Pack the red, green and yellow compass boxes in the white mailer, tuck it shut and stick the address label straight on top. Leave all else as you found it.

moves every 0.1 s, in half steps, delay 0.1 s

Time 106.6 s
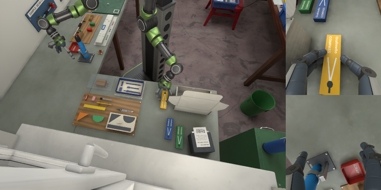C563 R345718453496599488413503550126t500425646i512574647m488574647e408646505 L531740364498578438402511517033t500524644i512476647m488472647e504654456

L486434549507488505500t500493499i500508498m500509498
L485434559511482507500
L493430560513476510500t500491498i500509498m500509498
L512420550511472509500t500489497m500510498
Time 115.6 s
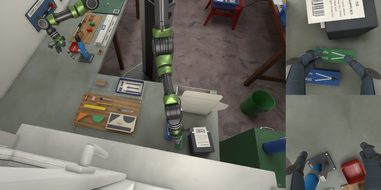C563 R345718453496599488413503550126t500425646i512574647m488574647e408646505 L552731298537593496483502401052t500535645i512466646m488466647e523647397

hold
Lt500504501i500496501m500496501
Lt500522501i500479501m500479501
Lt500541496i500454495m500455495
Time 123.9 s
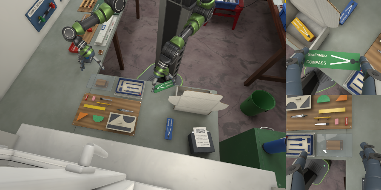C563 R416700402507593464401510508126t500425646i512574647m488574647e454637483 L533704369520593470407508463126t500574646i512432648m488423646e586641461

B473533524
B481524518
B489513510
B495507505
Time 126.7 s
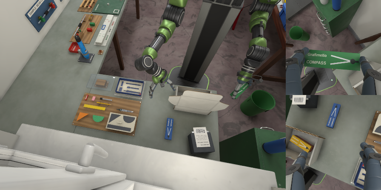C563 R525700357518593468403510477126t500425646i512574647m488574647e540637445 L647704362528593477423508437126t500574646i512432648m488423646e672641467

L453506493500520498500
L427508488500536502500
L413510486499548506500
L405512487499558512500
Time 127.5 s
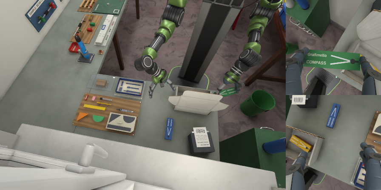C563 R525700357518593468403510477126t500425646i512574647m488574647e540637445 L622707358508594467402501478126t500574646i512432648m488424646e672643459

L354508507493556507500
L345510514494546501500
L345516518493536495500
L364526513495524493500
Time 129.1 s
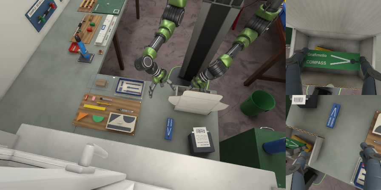C563 R525700357518593468403510477126t500425646i512574647m488574647e540637445 L579723358496593462402503518126t500574646i512432648m488424646e659646434

L500558502
L502542502
L502524502
Lt500489504i500501501m500523507
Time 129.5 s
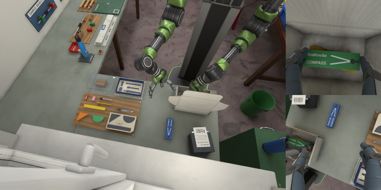C563 R525700357518593468403510477126t500425646i512574647m488574647e540637445 L579731358496592462402503518126t500574646i512431647m488423646e656646432

hold
hold
hold
Lt500494502i500501500m500512504
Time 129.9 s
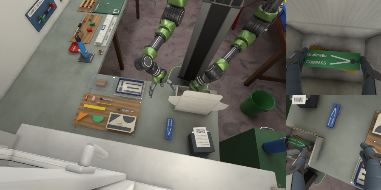C563 R525700357518593468403510477126t500425646i512574647m488574647e540637445 L579731358496592461402503518126t500575646i512431648m488423645e655645431

L504506502t500499500i500500499m500501500
Lt500501499i500498500m500499499
Lt500502499i500497500m500498499
Lt500503499i500496500m500498499
Lt500508496i500489495m500495496
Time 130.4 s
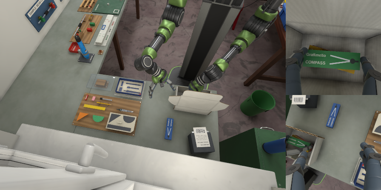C563 R525700357518593468403510477126t500425646i512574647m488574647e540637445 L578732358496592461402504518126t500577644i512429647m488419643e655645431

Lt500509494i500484491m500492494
Li500483490m500493494
L504500502502500502500i500487492m500497498
Li500496497m500502501
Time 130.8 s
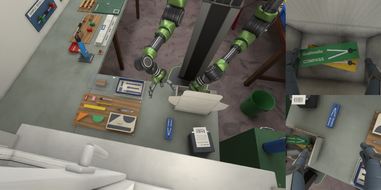C563 R525700357518593468403510477126t500425646i512574647m488574647e540637445 L579733358496592462402503518126t500585639i512413639m488412638e655646431

Lt500501500i500502501
Li500504503
L502492500i500504502
L502480500
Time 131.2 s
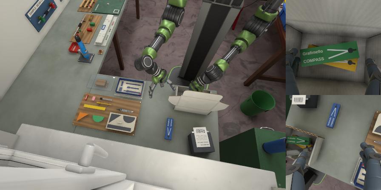C563 R525700357518593468403510477126t500425646i512574647m488574647e540637445 L579732358495593462402503518126t500587638i512413639m488414639e656646431

L502460500
L500436502
L502418504
L503410510
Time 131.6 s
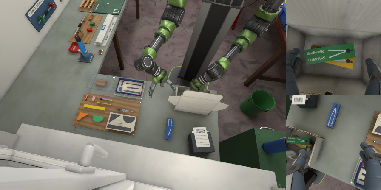C563 R525700357518593468403510477126t500425646i512574647m488574647e540637445 L579726358495593462402502518126t500587638i512415639m488414639e657646433

L503416508
L500428502
L500448496
L501468494
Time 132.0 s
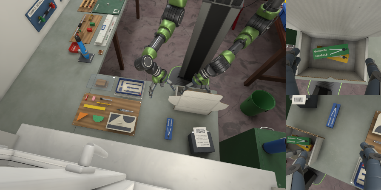C563 R525700357518593468403510477126t500425646i512574647m488574647e540637445 L579713359495593462402502518126t500587638i512415639m488414639e660646436

hold
hold
hold
hold
R500498500496496498500t500508500i500492500m500492500 L523498507496506504500t500491505i500506504m500508505
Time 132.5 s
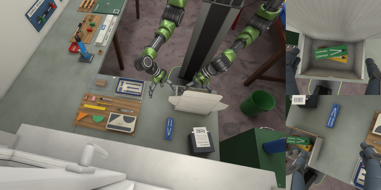C563 R525700357518593468403510477126t500425646i512574647m488574647e540637445 L579710358495593463402503518126t500587638i512415639m488414639e660646436

R498500498491492495500t500512500i500488500m500488500 L547496507491512507500t500487507i500509506m500511507
R494500495485486492500t500511500i500489500m500489500 L576496507489520509500t500488506i500509506m500511506
R494502495479482490500t500510499i500490499m500490499 L593492501489524511500t500490503i500510504m500511504
R493500495473478487500t500511500i500489500m500489500 L601490494488528513500t500488501i500511503m500511502
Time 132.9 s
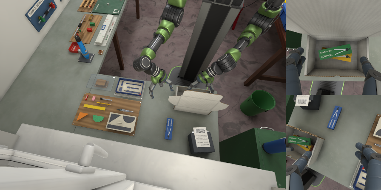C563 R524700356522591464405512472107t500437646i512561647m488561647e539636445 L586710359490591459403500525126t500575645i512423645m488425645e664646440

R493502495468476484500t500511500i500489500m500489500 L606488486488530513500t500487500i500510501m500513501
R492502499464474484500t500512500i500488500m500488500 L607486478488532515500t500488500i500513500m500512500
R496504504464472484500t500511500i500489500m500489500 L610482472486534517500t500489500i500512500m500511500
R498502502462474484500t500511500i500489500m500489500 L608482468484538518500t500488500i500512500m500511500
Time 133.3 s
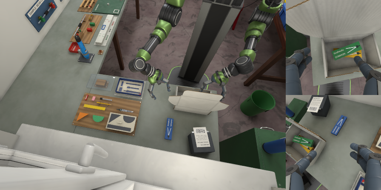C563 R523700355535581453411513457079t500451646i512547647m488547647e535635443 L603708356476587457409495541103t500559646i512438647m488440647e668645450

R500502498461476485500t500511500i500488500m500488500 L607480464480540520500t500488500i500512500m500511500
R505500493461478485500t500502500i500498500m500498500 L598480455475544521500t500489500i500512500m500511500
R506498487461480489500t500511498i500492499m500492499 L589480444471546523500t500488500i500512500m500511500
R510498485463484490500t500502500i500499500m500499500 L574480434467548524500t500488500i500512500m500511500
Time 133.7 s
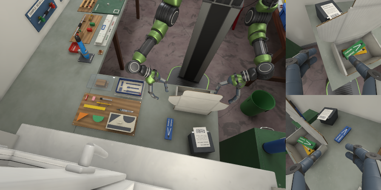C563 R524701354548566443419510443060t500461646i512538647m488538647e531632441 L619704350456578456421490561075t500545646i512453647m488453647e663645450

R512496485467490492500t500510498i500491499m500491499 L561480428465548526500t500495500i500512500m500512500
R512496487472494495500t500500501i500498500m500498500 L540480430465542526500t500495500i500505500m500505500
R509496491480496496500t500507499i500495499m500495499 L522482434465536524500i500505500m500505500
R506496497488498499500t500498501i500501501m500501501 L504486448472528519500t500496500i500502500m500502500
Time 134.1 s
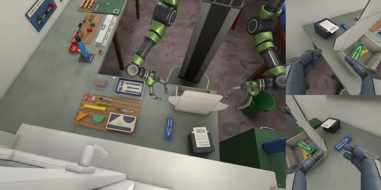C563 R525700351554553435423502437047t500468645i512532646m488532646e527629437 L627701339434561456441494580055t500536646i512464647m488464647e663646434

L492490463476520513500t500493498i500506499m500506499
L490494481485512508500t500498500i500502500m500502500
R502498502498500500500t500498500i500501500m500501500 Lt500501500
L498498500m500499500
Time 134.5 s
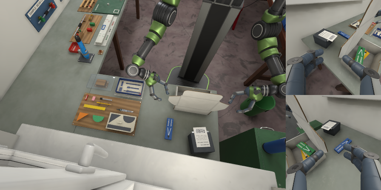C563 R526700351555550433423500436049t500467646i512533647m488533647e527628436 L626700332425550457450500587047t500532645i512468646m488468647e664645423

hold
hold
R512498501t500504500i500495500m500495500 L491500505t500496500i500504500m500504500
R524498499t500505500 L479500508t500495500i500505500m500505500
R539498496t500505500i500494500m500494500 L463500510i500505500m500505500
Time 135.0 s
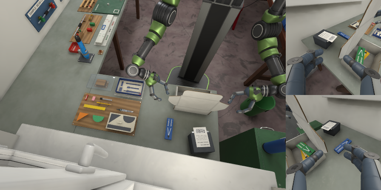C563 R526700351555550433423500436049t500467645i512532647m488532647e527628436 L626700332425550457451500587048t500533645i512468647m488468647e664645422

R547498493t500505500i500494500m500494500 L454498513t500495500i500505500m500505500
R551498494t500505500i500494500m500494500 L450498512t500495500i500505500m500505500
R551498494t500505500i500494500m500494500 L450498510t500495500i500505500m500505500
R545498495t500505500i500494500m500494500 L459498509t500495500i500505500m500505500
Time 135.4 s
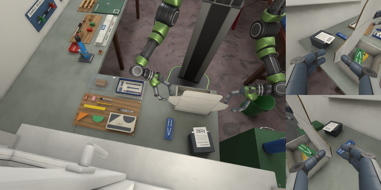C563 R533700349555550433423500436033t500474645i512524647m488524647e533632439 L618700334425550457451500587034t500526645i512475647m488475647e663645425

R535498496t500505500i500494500m500494500 L467498508t500495500i500505500m500505500
R522498499t500505500i500494500m500494500 Lt500495500i500505500m500505500
Rt500505500i500494500m500494500 L489500505t500495500i500505500m500505500
Rt500505500i500494500m500494500 Lt500495500i500505500m500505500
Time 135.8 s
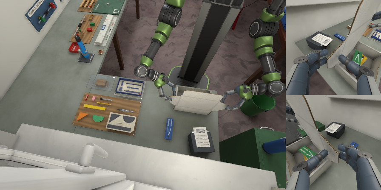C563 R538700348555550433423500436022t500479645i512518647m488518647e535633440 L613700335425550457451500587023t500520645i512480647m488480647e662645426

Rt500505500i500494500m500494500 Lt500495500i500505500m500505500
Rt500505500i500494500m500494500 Lt500495500i500505500m500505500
Rt500505500i500494499m500494499 Lt500495500i500505500m500505500
Rt500500499i500494499m500499499 Lt500495500i500505500m500506500
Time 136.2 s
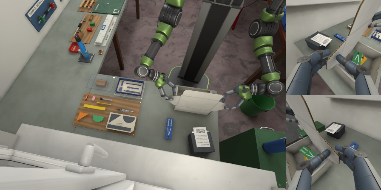C563 R539700348555550433423500436010t500485646i512511647m488512647e535633440 L613700335425550457451500587012t500514645i512486647m488485647e662645426

Rt500502499i500499499m500497498 Lt500501500i500505500m500500499
Rt500508497i500495498m500492497 Lt500501500i500505500m500500499
Rt500515494i500491496m500486495 Li500505500
Rt500519491i500488494m500483493 L502498502500498500500t500495499i500502499m500504499
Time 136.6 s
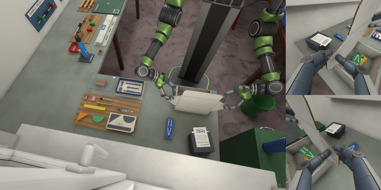C563 R539700348555550433423500436005t500486645i512506646m488511647e535633440 L613700335425550457451500587008t500513646i512491647m488486647e662645426

R502498504500510500500 L502498504500490500500t500489496i500506497m500510497
R503498508500522500500 L501498508500478500500t500486494i500508496m500512496
R507500513500538500500 L499498512500462500500t500487493i500508495m500512495
R508498517500550500500 L498498518500450500500t500486493i500509495m500512495
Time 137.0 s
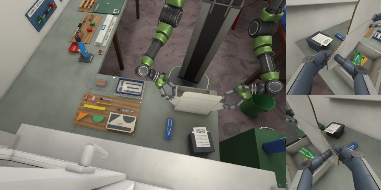C563 R539700348553550431421500439000t500489644i512503645m488509646e537635443 L613700335426550454447500585002t500510645i512495646m488488646e662645428

R512498521500560500500 L497498524500440500500t500485492i500510495m500514494
R515500524500566500500 L495498528500434500500t500484492
R515500524498568500500 L495498528500432502500i500511495
R515500524498564498500 L495498528500436502500m500515494
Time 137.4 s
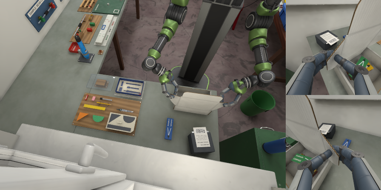C563 R541700351527550418405499468000t500489644i512504645m488509647e551644464 L612700338446551433422500563001t500510644i512495645m488488646e663645449

R516498522498554498500 L495498526498446502500
R516498520498544498500 L493498523498456502500
R524498523500532500500 L487496529498468502500
R535498526500522500500 L478496536500478500500
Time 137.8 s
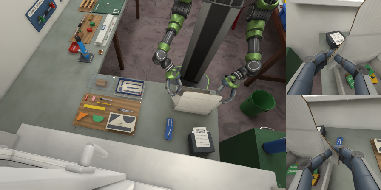C563 R543700354505550414400500494001t500489644i512503644m488509647e558646475 L611700341465550421409500541001t500510644i512496645m488489646e667644457

R548498524500516500500 L465496538500484500500
R556500517498512500500t500514494i500490495m500484493 L454498535500488500500
R558500503498512500500 L447498522500488502500
R555500492498510500500i500488494m500489495 L446498512500490502500i500513494m500510495
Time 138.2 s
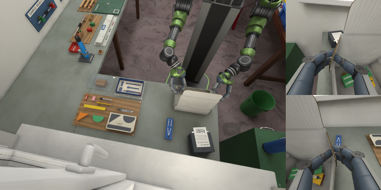C563 R549700357496550414400500505000t500491644i512505645m488506645e561646483 L607700346474550418405500530000t500508644i512495645m488492645e673643460

R541498491i500487494m500492497 L459498505i500514493m500508496
Li500516493m500506498
R514500500m500495498 Li500515494m500505499
hold
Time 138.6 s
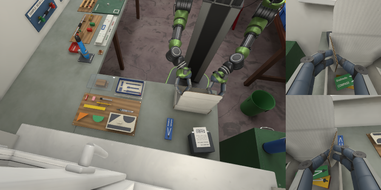C563 R555700355491549414401500511000t500490645i512508646m488504645e561646486 L601700347478550416403500525000t500509644i512490646m488494644e675643457

hold
R510508517496498500500 L496506518496504500500t500486493i500518492m500506497
R512516534492498501500 L500514532492506501500
R515526548486496502500 L503522547486508502500
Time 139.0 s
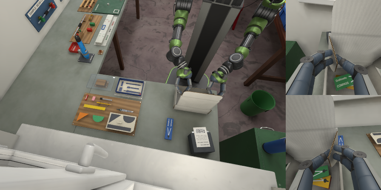C563 R555700356490549413401500511000t500490645i512509646m488505645e561646486 L600700348478549416403500525000t500508644i512490646m488494645e675643457

R516532552484496502500 L504530553483508504500
R516540552482494502500 L504536553481508506500
R515544548482492502500 L502540549481508506500
R509548545482488502500 L505546543481508506500
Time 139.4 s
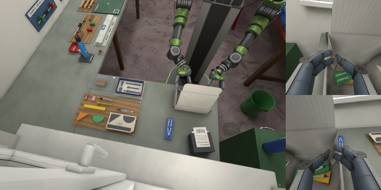C563 R556703363490541409401500511000t500490644i512509646m488505645e563645492 L602703355475541412404500527000t500508644i512489646m488494645e679642460

R505552543482484502500 L508548537481512506500i500519493m500505498
R498554538482480502500 L512550532481516506500
R494554534482478502500i500478489 L515550526481518506500i500520492
R489552527484478500500 L516548522481520506500i500522491
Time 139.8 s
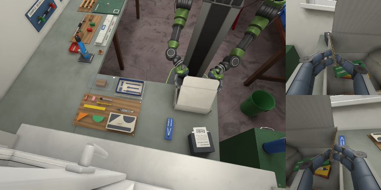C563 R557711371497529404400500504000t500491644i512509645m488505645e564645490 L604711362469529410405500532000t500508644i512490646m488494645e679642460

R489546523486480498500 L514544518483518504500
R492534515490484499500i500481491 L509530511490514503500
hold
hold
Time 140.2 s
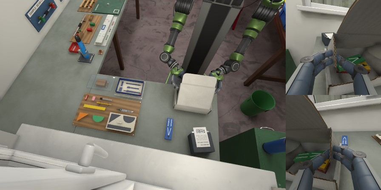C563 R555717374505521402400500495000t500490644i512506644m488505646e562646484 L606716365461521410408500540000t500508644i512492645m488493645e675643459

Ri500484493
hold
hold
Lt500493497i500510497m500503499
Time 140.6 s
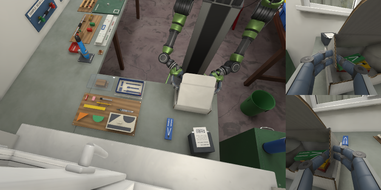C563 R555717374507520402400500493000t500490644i512506644m488506646e561646482 L606717365460520411409500541000t500508644i512492645m488493645e674643459

Lt500501500i500501500m500501500
Lt500501500i500499500m500498500
Lt500502500i500497500m500497500
Lt500503500i500497500m500496500
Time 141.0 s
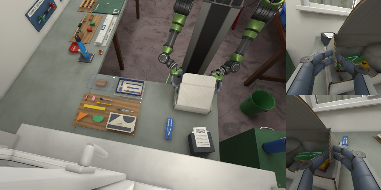C563 R555717374507520402400500493000t500490644i512506644m488506646e561646482 L606717365460521411409500541003t500511645i512490646m488491645e674643459

Lt500508500i500492500m500491500
Lt500517500i500482500m500483500
Lt500521501i500477500m500479501
Li500480500m500481501
